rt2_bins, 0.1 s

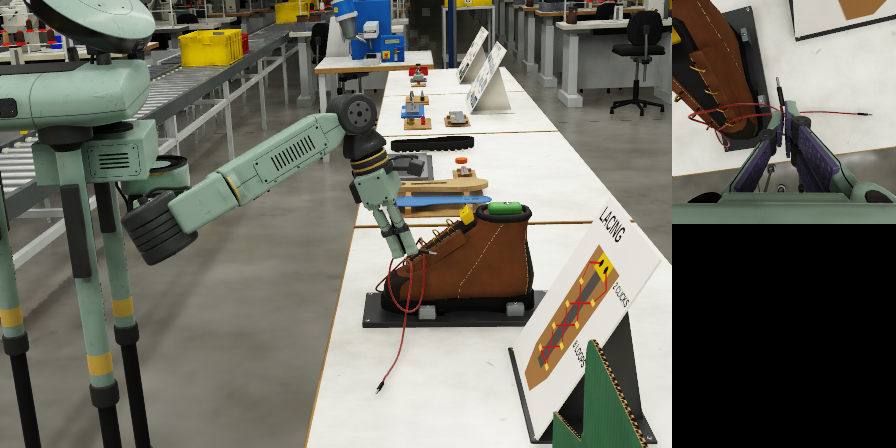R 674 -268 175, 33 -4 -94, -34 -94 -7, 1. Base. Camera 463 -1659 647, 7 95 -29, 100 -8 -5

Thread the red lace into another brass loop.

0 128 143 131 113 116 152 255 128 128 128
